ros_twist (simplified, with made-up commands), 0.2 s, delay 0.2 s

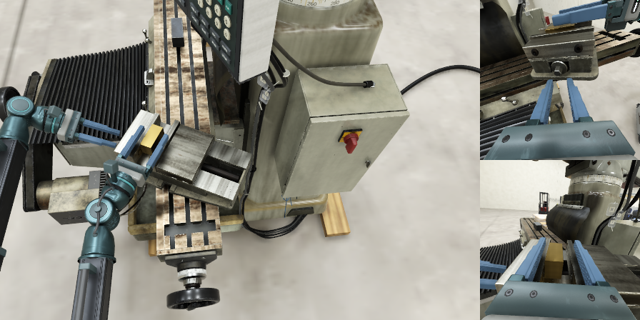R 872 433 116, 96 29 0, 29 -96 0, 58. L 826 560 29, 51 -78 -37, -86 -51 -10, 28. Camera 584 -29 898, 41 27 -87, 61 -79 5

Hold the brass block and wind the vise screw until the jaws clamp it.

right_twist: {linear: {x: 0.000, y: 0.000, z: 0.000}, angular: {x: 0.00, y: 0.00, z: 0.00}}
right_gripper: {position: 0.058}
left_twist: {linear: {x: 0.000, y: 0.000, z: 0.000}, angular: {x: 0.00, y: 0.00, z: 0.00}}
left_gripper: {position: 0.028}
